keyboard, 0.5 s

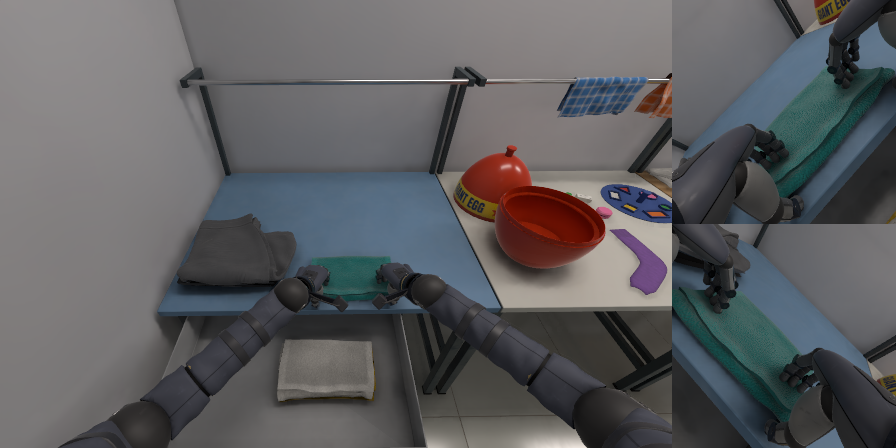R 140 679 477, -5 99 16, -29 -17 94, 53, tips 14 14 124, 21 81 125, 4 82 125, -13 79 122, -28 81 110. L -43 679 470, 4 99 17, -26 17 -95, 53, tips 15 -14 124, 21 -81 126, 4 -82 125, -13 -79 122, -27 -80 109. Base. Head 0 42. Camera 1480, 0 67 74, 100 0 0

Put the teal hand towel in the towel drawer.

R> a2 f1 w5 i4 j1 x38 thumb 1 13 -2 index 0 -12 -2 middle 0 -10 -1 ring 0 -10 0 little 0 -10 0 L> d2 f1 w6 i4 l1 x40 thumb 1 -14 -2 index 0 12 -2 middle 0 10 -1 ring 0 10 0 little 0 10 0
